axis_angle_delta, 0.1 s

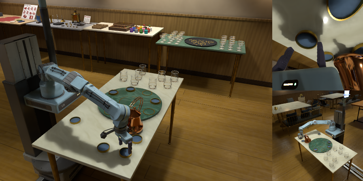R 731 -249 47, 1 0 -100, -86 51 0, 72. Base. Camera 1137 -1025 827, -34 81 -47, 92 39 0

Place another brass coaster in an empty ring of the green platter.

position: 0.1 0.1 -1.4
base: 0.0 0.0 0.0
